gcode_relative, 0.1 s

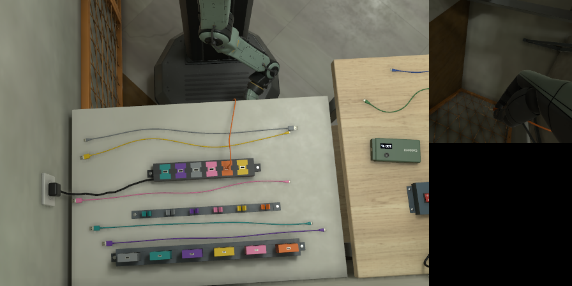R 289 15 519, 25 -89 -39, 96 27 0, 0, tips 19 47 148, 22 66 150, 8 54 76, -14 51 67. Base. Camera 718 -51 2269, -20 1 -98, 5 100 0

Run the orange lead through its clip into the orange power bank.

G91 G1 X-0.6 Y6.8 Z0.0
